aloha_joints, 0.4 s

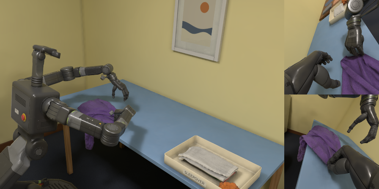R joints 70 66 -66 102 121 -48 -46, 491 -204 803, 0 34 -94, 43 85 31, 0, tips 14 39 125, 22 48 125, 2 48 126, -13 47 121, -28 49 109. L joints 105 3 -79 60 92 -67 -9, 597 -117 923, 1 5 -100, -40 92 4, 73, tips 15 -3 125, 21 -91 126, 4 -90 126, -13 -91 122, -28 -93 107. Torso joints 168. Base. Camera -558 -1467 1721, 66 64 -40, 71 -71 3
[1.829, 0.045, -1.386, 1.053, 1.604, -1.165, -0.166, 0.76, 0.015, -0.003, 0.125, 0.021, -0.091, 0.126, 0.004, -0.090, 0.126, -0.013, -0.091, 0.122, -0.028, -0.093, 0.107, 1.222, 1.153, -1.156, 1.780, 2.104, -0.841, -0.798, 0.00, 0.014, 0.039, 0.125, 0.022, 0.048, 0.125, 0.002, 0.048, 0.126, -0.013, 0.047, 0.121, -0.028, 0.049, 0.109, 0.168, 0.000, 0.000, 0.000]

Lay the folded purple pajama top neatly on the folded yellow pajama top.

[1.792, 0.318, -1.330, 1.438, 1.620, -1.190, -0.135, 0.98, 0.015, 0.008, 0.125, 0.021, -0.101, 0.125, 0.004, -0.101, 0.126, -0.013, -0.102, 0.122, -0.028, -0.100, 0.104, 1.222, 1.153, -1.156, 1.780, 2.104, -0.842, -0.799, 0.00, 0.019, 0.072, 0.109, 0.018, 0.030, 0.116, 0.005, 0.038, 0.121, -0.013, 0.048, 0.121, -0.028, 0.050, 0.109, 0.168, 0.000, 0.000, 0.000]
